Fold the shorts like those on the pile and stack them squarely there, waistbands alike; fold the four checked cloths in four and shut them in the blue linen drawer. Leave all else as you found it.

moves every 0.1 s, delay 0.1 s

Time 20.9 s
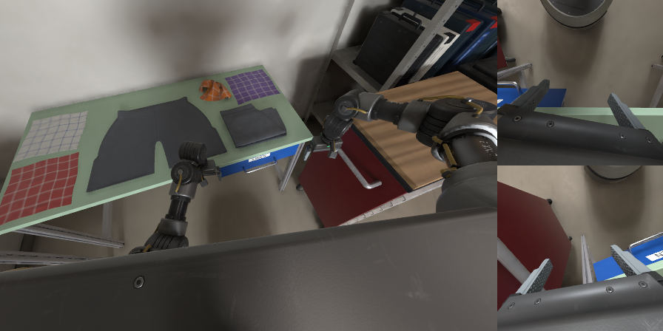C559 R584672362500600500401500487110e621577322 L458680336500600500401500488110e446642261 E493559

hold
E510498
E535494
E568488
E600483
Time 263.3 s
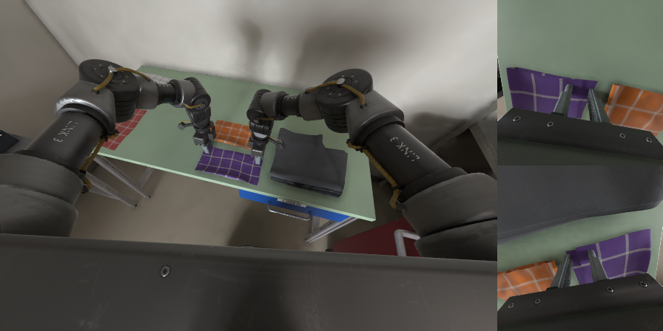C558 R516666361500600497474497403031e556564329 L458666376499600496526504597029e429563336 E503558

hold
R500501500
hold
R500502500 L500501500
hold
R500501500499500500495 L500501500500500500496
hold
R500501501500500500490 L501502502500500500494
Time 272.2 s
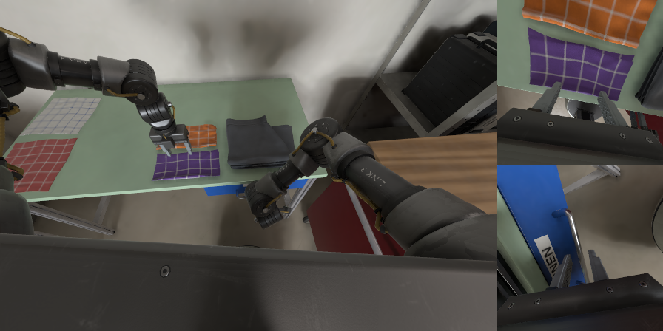C558 R517686324495581558507558419032e554590321 L438641351500600500600500509070e394538324 E503558

R499505503e505505499
R499505503e504503500
R500505504e506502500
R500505504e506502500
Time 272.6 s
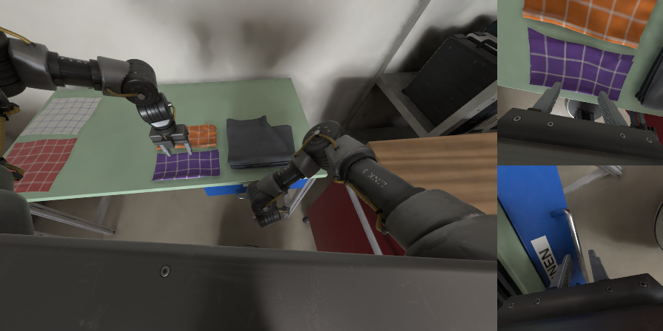C558 R517688326495581559507559420032e556591321 L438641351500600500600500509070e394538324 E503558

R500504503e505502500
R500504503e504502500
R500504504e504502500
R500505504e503502500
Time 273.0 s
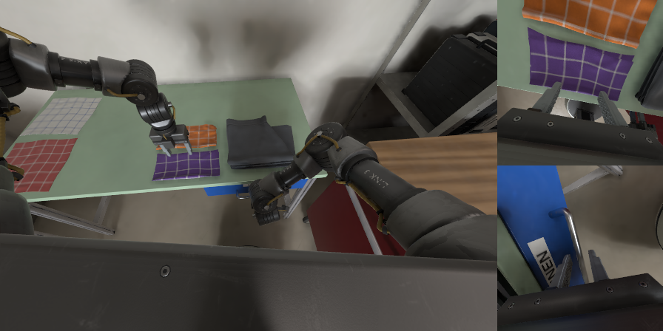C558 R517690327495581559507559420032e558593321 L438641351500600500600500509070e394538324 E503558

R500505503e503501500
R500505503e502501499
R500505504e502501500
Re502501500
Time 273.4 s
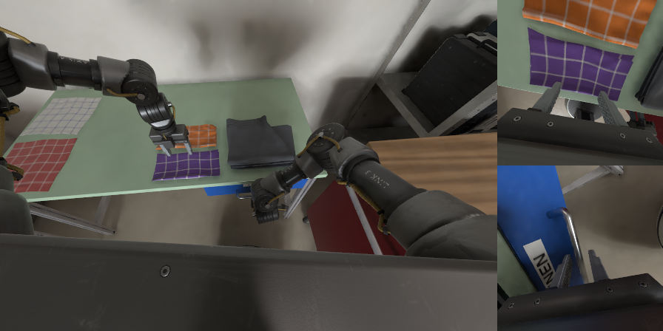C558 R516693329495581559507559420032e559593320 L438641351500600500600500509070e394539324 E503558

R500501501
hold
hold
hold
hold
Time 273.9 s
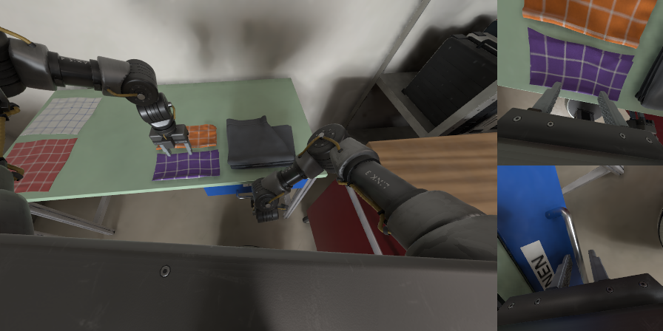C558 R516693329495581559507559420032e559593320 L438641351500600500600500509070e394538324 E503558

R500500500500500500468
hold
hold
hold
hold
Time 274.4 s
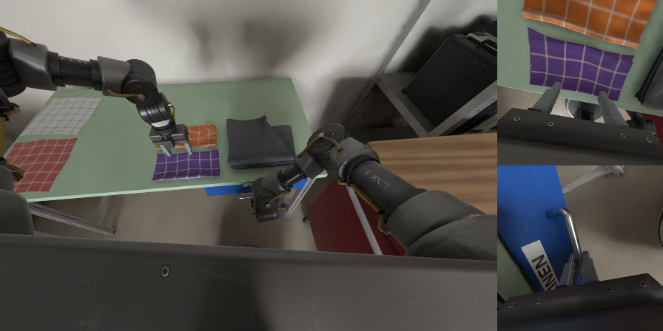C558 R516693329495581559507559420012e559593320 L438641351500600500600500509070e394538324 E503558

hold
R500500499500500500500
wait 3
R500500497
R500500495
R501500492
R501500492
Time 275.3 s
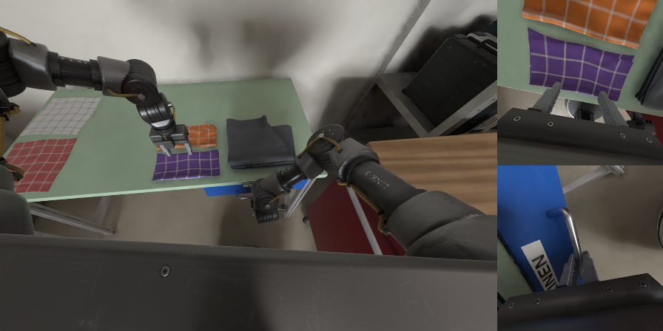C558 R517693328495580559508559420012e559594320 L438641351500600500600500509070e394538324 E503558

R501500492
R501500492
R501500492
R501500492
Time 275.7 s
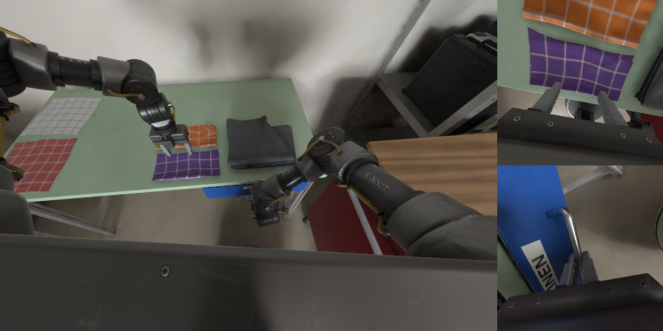C558 R517693326495580559508559420012e560596319 L438641351500600500600500509070e394538324 E503558

R501500492
R501500492
R501500492
R501500492
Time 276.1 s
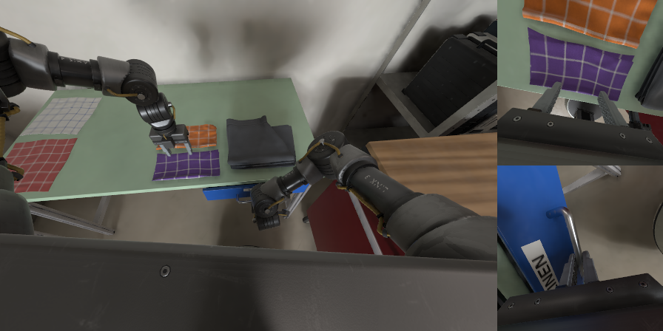C558 R517693323495580559508559420012e560598318 L438641351500600500600500509070e394538324 E503558

R501500492
R501500492
R501500492
R501500492
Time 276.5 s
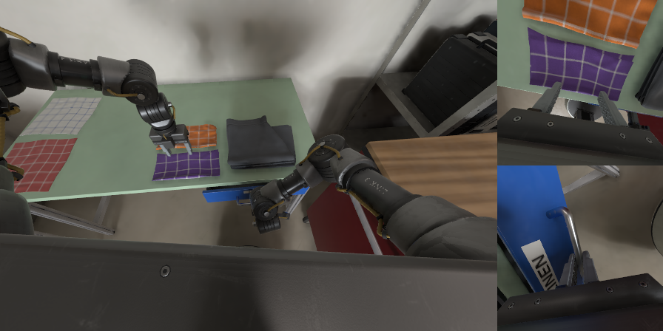C558 R517693321495580559508560420012e561600317 L438641351500600500600500509070e394538324 E503558

R501500492
R501500492
R501500492
R501500492
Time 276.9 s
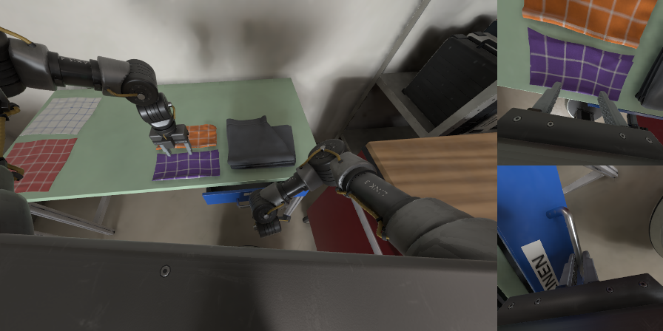C558 R518693318495580559508559420012e561602315 L438641351500600500600500509070e394538324 E503558

R501500492
R501500492
R501500492
R501500492
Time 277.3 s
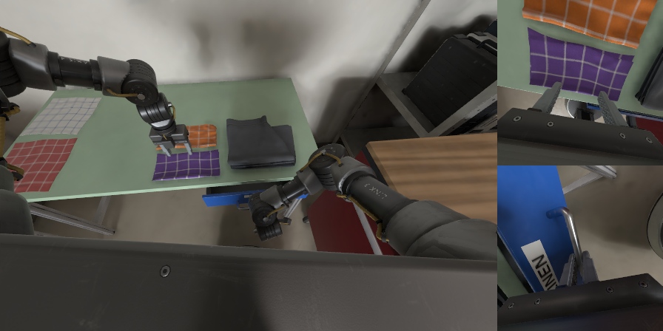C558 R518693315495580559508559420012e562606313 L438641351500600500600500509070e394538324 E503558

R501500492
R501500492
R501500492
R501500492
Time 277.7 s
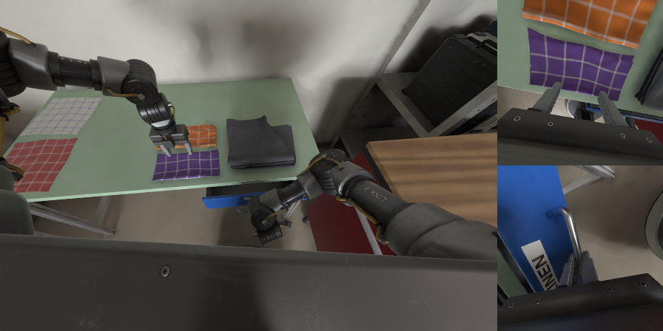C558 R518693313495580559508559420012e563609311 L438641351500600500600500509070e394538324 E503558

R501500492
R500500492
R500500492
R500500492
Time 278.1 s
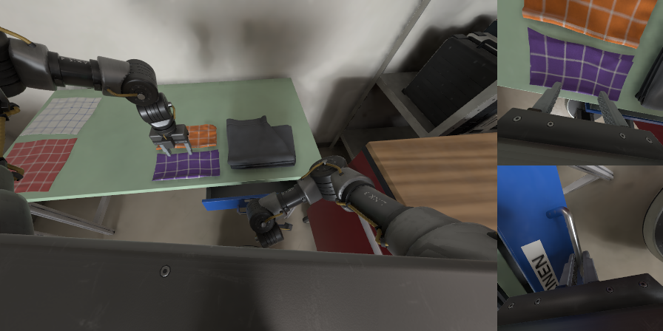C558 R518693311495580559508559420012e563612309 L438641351500600500600500509070e394538324 E503558

R501500492
R501500491
R501500490
R501500490
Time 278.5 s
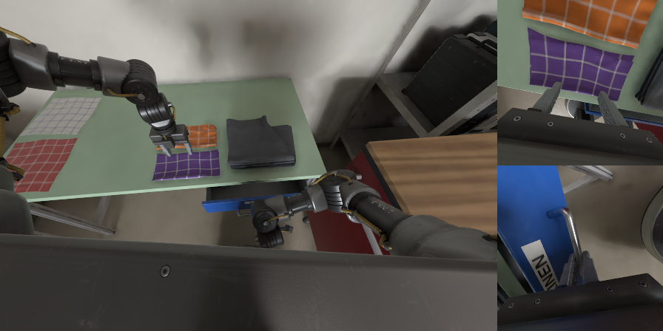C558 R518693309495580559508559420012e570619303 L438641351500600500600500509070e394538324 E503558

R501500492
R500500492
R500500492
R500500492
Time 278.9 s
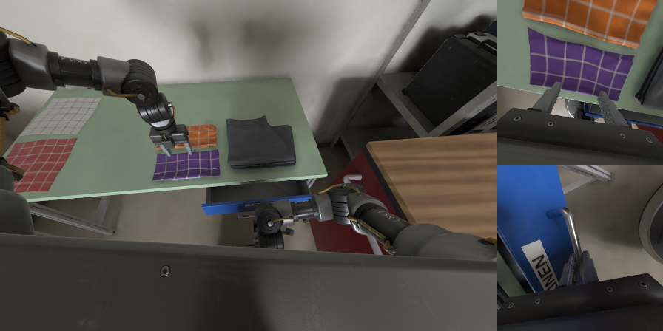C558 R519693306495580559508559420012e577627294 L438641351500600500600500509070e394538324 E503558

R500500492
R500500492
R500500492
R500500492
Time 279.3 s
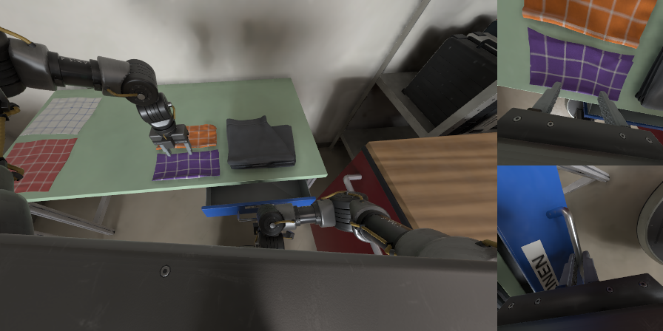C558 R519693304495580559508560420012e578629291 L438641351500600500600500509070e394538324 E503558

R500500491
R500500491
R500500491
R500500492
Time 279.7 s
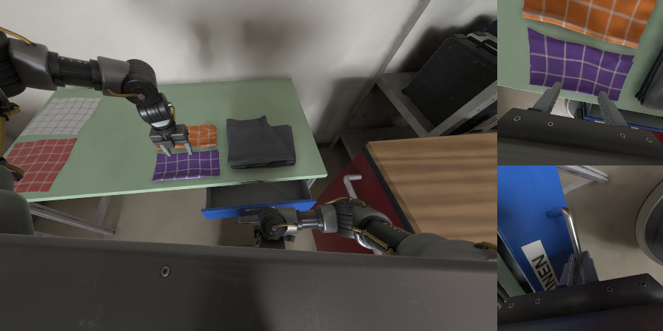C558 R519693301495580559508560420012e580631287 L438641351500600500600500509070e394538324 E503558

R500500492
R500500492
R500500492
R500500492
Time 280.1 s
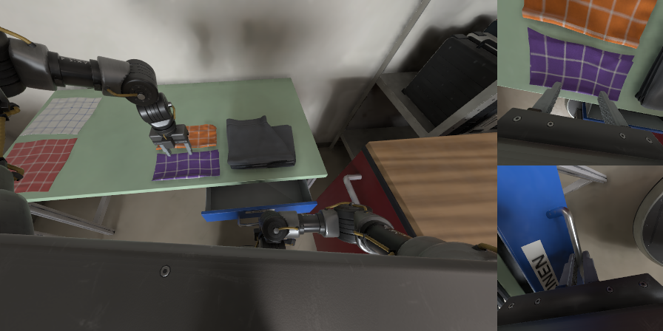C558 R519693298495580559508560420012e581633283 L438641351500600500600500509070e394538324 E503558

R500500492
R500500491
R500500492
R500500492
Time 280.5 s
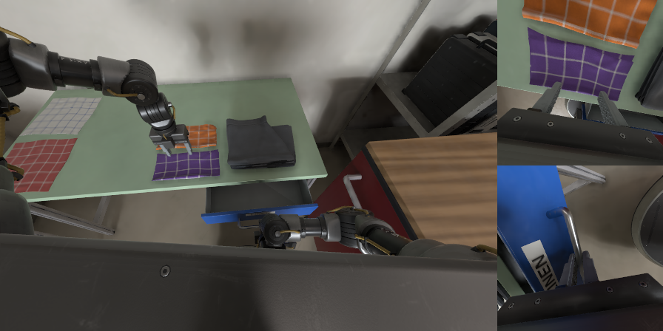C558 R519693296495580559508560420012e582635281 L438641351500600500600500509070e394538324 E503558

R500500492
R500500492
R500500492
R500500492
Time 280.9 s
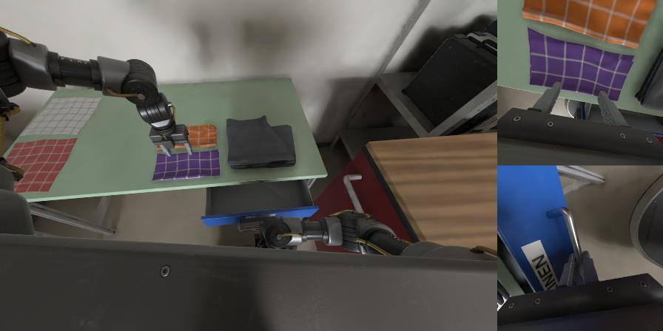C558 R520693293495580559508560420012e583636278 L438641351500600500600500509070e394538324 E503558

R500500491
R500500491
R500500492
R500500492
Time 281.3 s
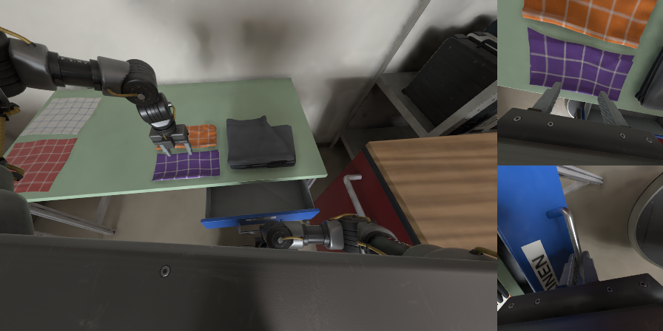C558 R520693291495580559508560420012e583637276 L438641351500600500600500509070e394538324 E503558

R500500492
R500500491
R500500492
R500500492
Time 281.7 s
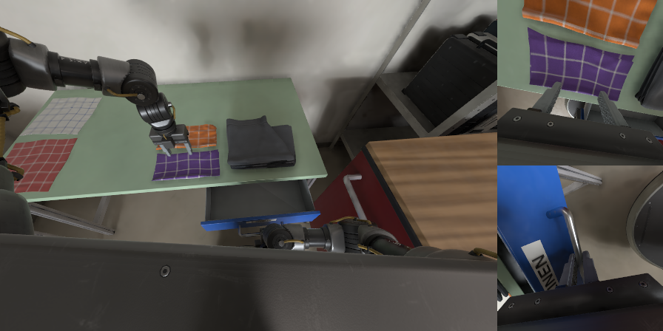C558 R520693288495580559508560420012e584638273 L438641351500600500600500509070e394538324 E503558

R500500492
R500500491
R500500491
R500500492
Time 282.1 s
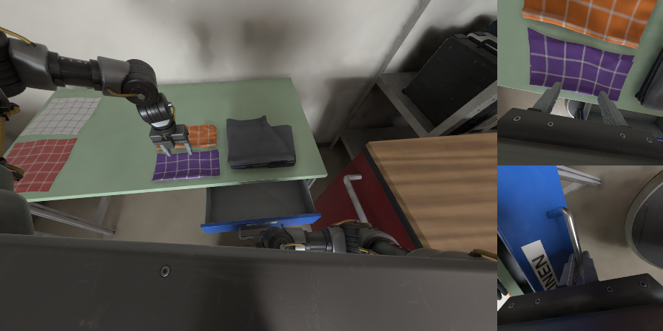C558 R520693286495580559508560420012e584639271 L438641351500600500600500509070e394538324 E503558

R500500492
R500500492
R500500492
R500500492
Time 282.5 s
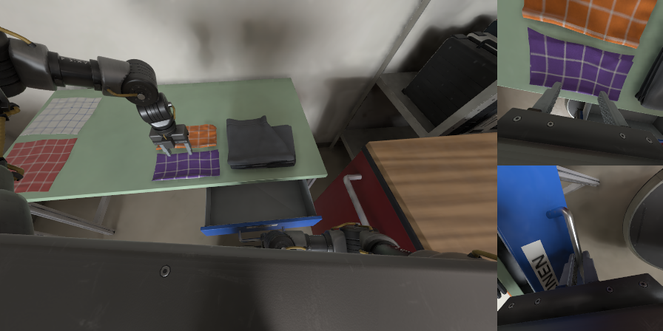C558 R521693284495580559508560420012e585639270 L438641351500600500600500509070e394538324 E503558

R500500491
R500500491
R500500492
R500500492
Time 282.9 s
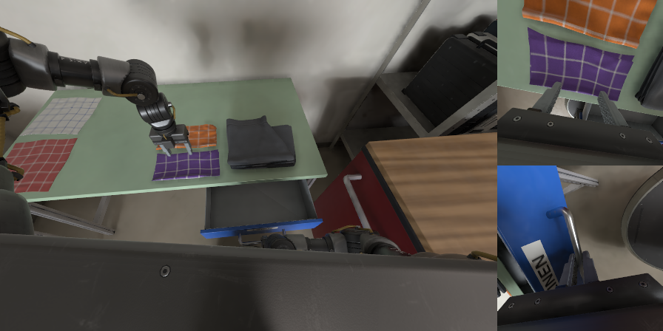C558 R521693281495580559508560420012e585640268 L438641351500600500600500509070e394538324 E503558

R500500492
R500500492
R500500492
R500500491
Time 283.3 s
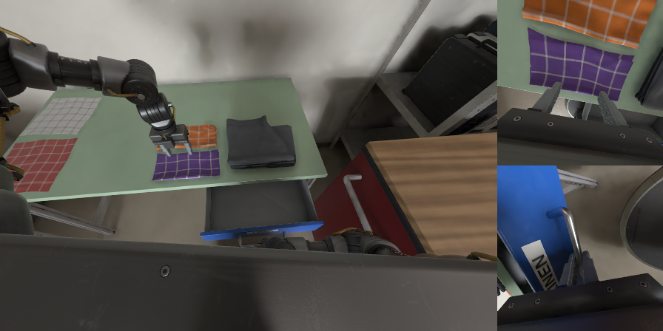C558 R521693279495580559508560420012e585641266 L438641351500600500600500509070e394538324 E503558

R500500491
R500500492
R500500492
R500500492
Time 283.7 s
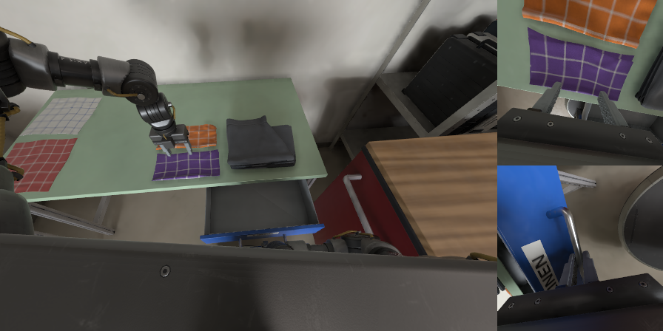C558 R521693276495580559508560420012e585641264 L438641351500600500600500509070e394538324 E503558

R500500492
R500500492
R500500491
R500499491
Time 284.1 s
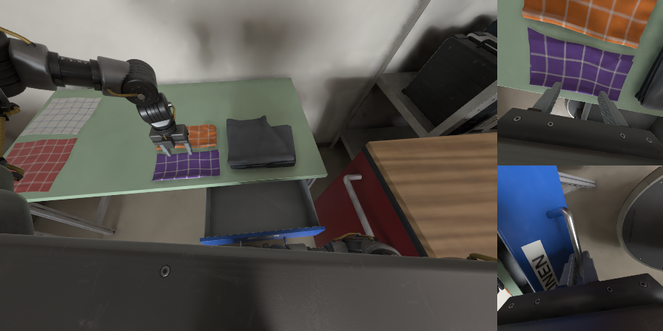C558 R521693274495580559508560420012e586642263 L438641351500600500600500509070e394538324 E503558

R500500492
R500500492
R500500492
R500500492
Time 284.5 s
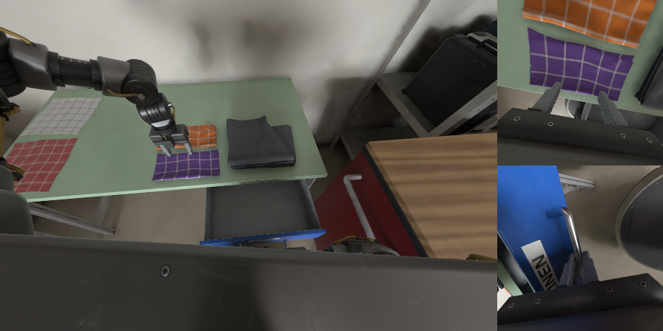C558 R522693271495580559508560420012e586642261 L438641351500600500600500509070e394538324 E503558

R500500492
R500499491
R500499491
R500499492
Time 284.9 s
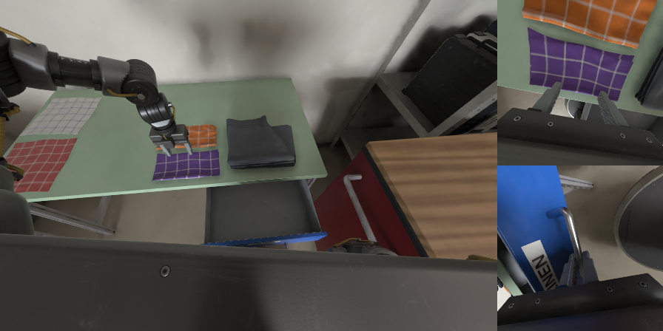C558 R522693268495580559508560420012e586643259 L438641351500600500600500509070e394538324 E503558

R500499492
R500499492
R500499492
R500499492
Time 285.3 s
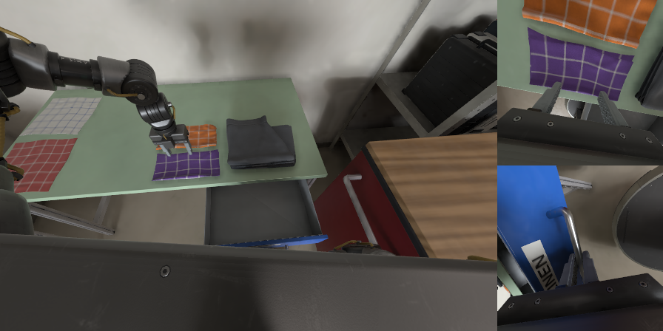C558 R522693266495580559508560420012e586643258 L438641351500600500600500509070e394538324 E503558

R500499491
R500499491
R500499491
R500499492
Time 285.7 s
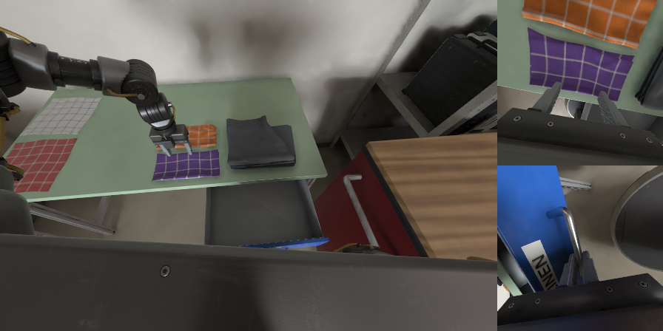C558 R522693263495580559508560420012e586643256 L438641351500600500600500509070e394538324 E503558

R500499492
R500499492
R500499492
R500499492
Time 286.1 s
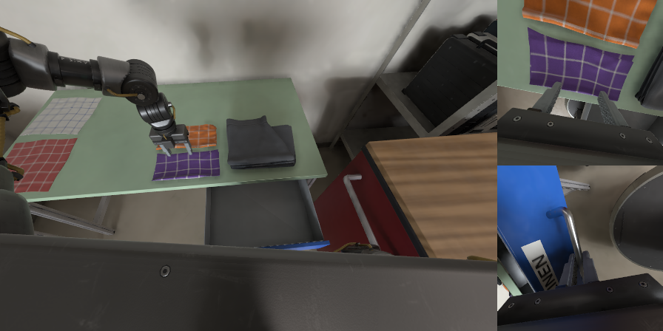C558 R523693261496580559508559420012e586643257 L438641351500600500600500509070e394538324 E503558

R500499492
R500499492
R500499493
R500499493
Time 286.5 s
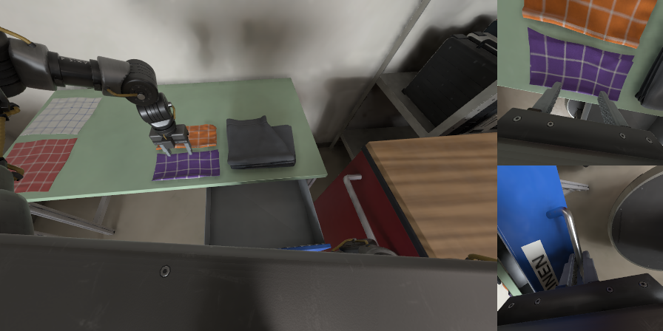C558 R523693258496580559508559420012e585643260 L438641351500600500600500509070e394538324 E503558

R500499493
R500499492
R500499492
R500499492
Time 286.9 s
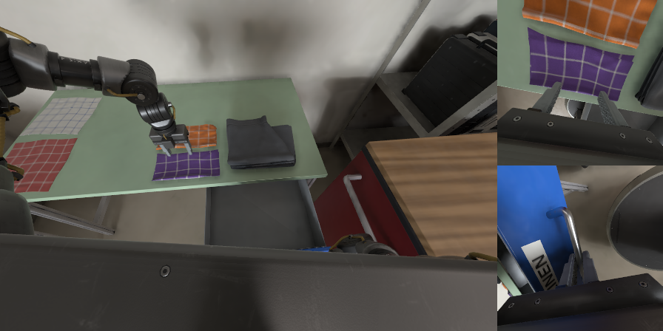C558 R523693256496580559508559420012e584642262 L438641351500600500600500509070e394538324 E503558

R500499492
R500499492
R500499492
R499499492
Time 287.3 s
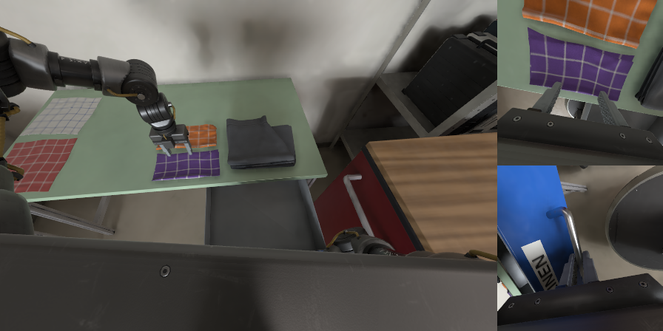C558 R524693254496580559508559420012e582641266 L438641351500600500600500509070e394538324 E503558

R499499492
R499499493
R499499492
R499499493
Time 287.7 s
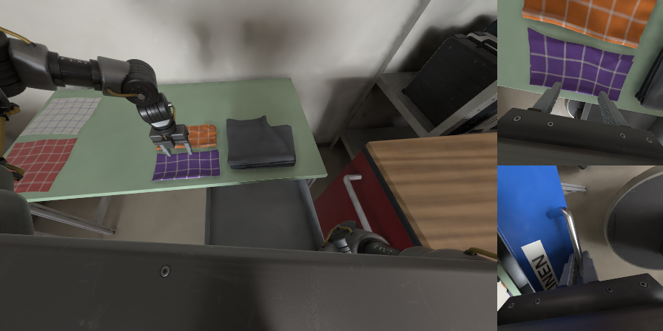C558 R524693251496580559508559420012e578640271 L438641351500600500600500509070e394538324 E503558

R499499495
hold
hold
R500500500500500500500e500500500
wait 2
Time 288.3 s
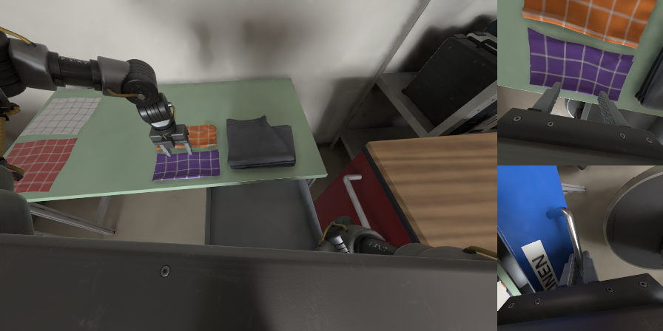C558 R524693250496580559508559420012e576639273 L438641351500600500600500509070e394538324 E503558

hold
R500500500500500500520 L500501500
hold
L500503500
L500505500
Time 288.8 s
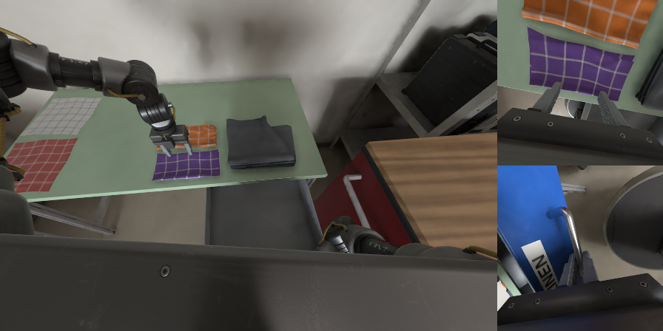C558 R524693250496580559508559420019e576639273 L438641351500600500600500509070e394539324 E503558

L499507501
L499508501
R500499499499500500500 L499511501
R499498498497499501500e499498507 L500514501
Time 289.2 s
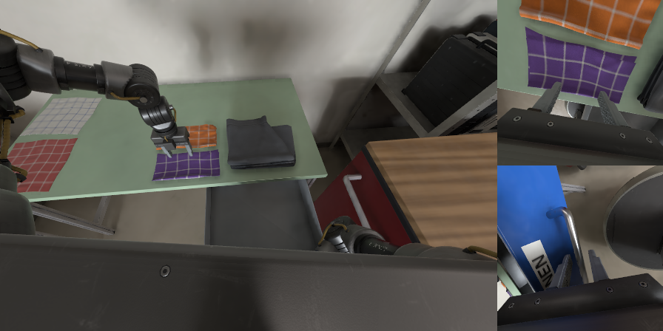C558 R524693250496580559508559420032e576639273 L438644351500600500600500509070e394540325 E503558

R499496498496499501500e501497508 L499518501
R500495499496500501500 L499521502e501520502
R500493499496500501500 L499523502e499525501
R500492499495500500500 L499522502
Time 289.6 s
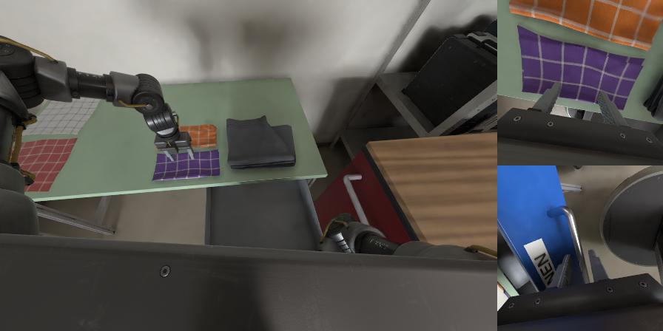C558 R524691249494584554507555417032e577638275 L437652352500600500600500509070e395548326 E503558

R500492498495500500500 L499519501
R501492496494500500500 L499516501
R501491495495500500500 L499513501
R501491494495500499500 L499511501
